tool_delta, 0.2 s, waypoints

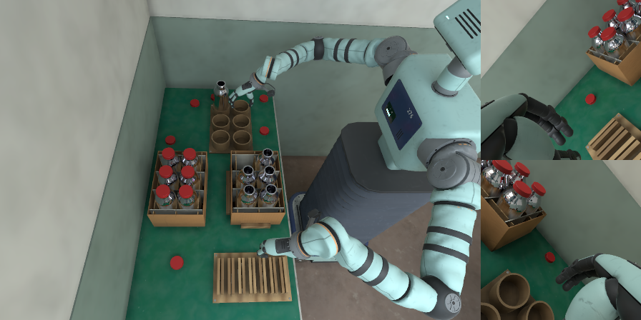R 56 837 810, 0 100 1, -100 0 -7, 60, tips 13 3 105, 20 75 105, 6 76 105. L 132 774 195, 0 100 -1, 100 0 3, 16, tips 12 -26 105, 20 -54 105, 5 -54 106. Base. Camera 1086, 5 84 54, 100 -6 0

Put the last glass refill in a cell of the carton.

R455519500500500507501t500500500 L500500500500500500499t500500500i500500500m500500500 B500500500
